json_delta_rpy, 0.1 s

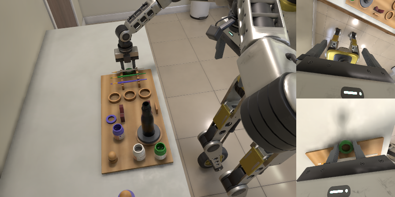R 416 -472 25, 0 0 -100, -99 14 0, 43. L 214 28 371, 0 0 -100, 0 -100 0, 110. Base. Camera 535 413 763, -16 -66 -74, -96 29 -5

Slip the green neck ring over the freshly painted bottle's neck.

{"right": {"grip": 0.30}}
